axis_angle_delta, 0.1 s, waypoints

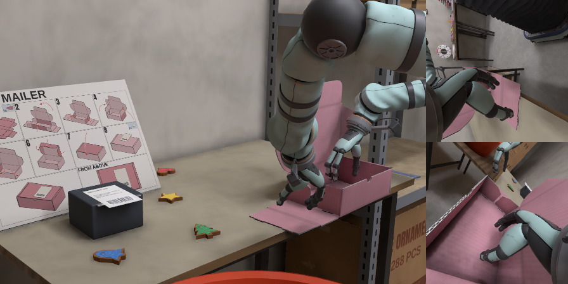R 577 -67 49, 0 0 -100, 19 98 0, 60, tips 12 3 105, 18 76 105, 3 75 105. L 499 227 68, 53 -1 -85, 35 92 20, 58, tips 12 -4 104, 18 -74 106, 3 -75 105. Base. Camera -171 1102 471, 70 -67 -25, -69 -73 1

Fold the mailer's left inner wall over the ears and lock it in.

right position: 0.0 0.0 0.0; rotation: -0.20 -0.97 -0.10 0.3; gripper: 6.0; thumb: 0.0 0.0 0.0; index: 0.0 0.0 0.0; middle: 0.0 0.0 0.0
left position: -1.0 2.9 -2.1; rotation: 0.16 -0.77 -0.62 7.7; gripper: 6.6; thumb: 0.0 0.4 0.0; index: 0.0 -0.4 0.0; middle: 0.0 -0.4 0.0
base: -0.1 0.0 0.0
